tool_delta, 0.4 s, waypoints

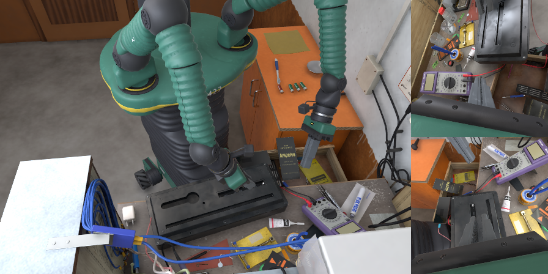R 128 813 492, 51 84 18, 38 -4 -92, 13. L 316 817 561, -22 81 -54, -18 52 84, 1. Base. Camera 942, 0 77 63, 100 0 0

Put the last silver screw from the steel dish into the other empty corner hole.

R499500500 L601491557469515468499 B500500500
